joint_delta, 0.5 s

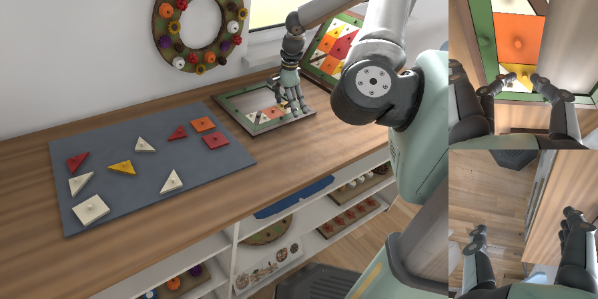R joints 144 31 -115 119 -73 42 113, 424 -139 247, -1 -1 -100, 47 88 -1, 126, tips 0 -75 145, 23 74 147, 0 74 147, -23 74 147. L joints 126 -12 135 111 45 20 41, 484 387 39, 0 -1 -100, 71 70 -1, 22, tips 0 21 145, 23 -100 131, 0 -19 147, -23 -98 133. Torso joints 674. Base. Camera -505 401 646, 73 15 -67, 23 -97 3

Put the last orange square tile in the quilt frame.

R499499500499500500500500 L536525436512529544370501t500501500i500497498m500501500r500496496 B500500500
